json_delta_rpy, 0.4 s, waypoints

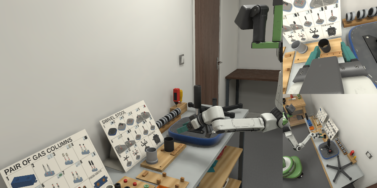R 842 29 152, 86 -2 -50, -2 -100 0, 71. Base. Camera 291 1295 729, 52 -81 -25, -85 -53 -6

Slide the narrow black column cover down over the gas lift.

{"arm": {"position": {"x": 5.1, "y": 35.4, "z": -24.8}, "rotation": {"roll": 0.1, "pitch": 0.0, "yaw": 0.1}}, "base": {"forward": 0.0, "left": 0.1, "turn_left": 0.0}}
